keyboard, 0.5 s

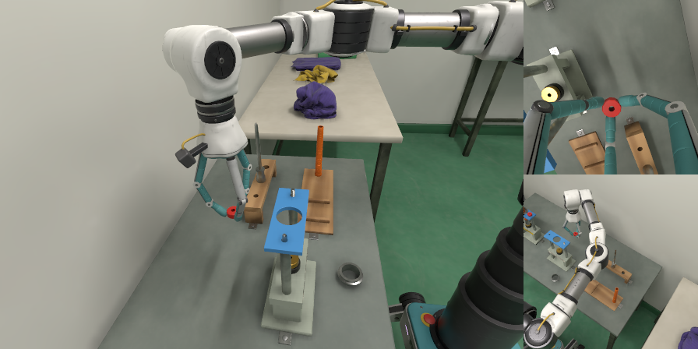R -83 369 408, 0 100 0, -46 0 89, 22, tips 0 -17 199, 16 10 199, -14 8 199. Base. Camera 560, -4 57 82, 100 7 0

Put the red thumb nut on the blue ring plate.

> d55 r66 s4 q19 x15 index 1 -2 0 middle 1 1 0
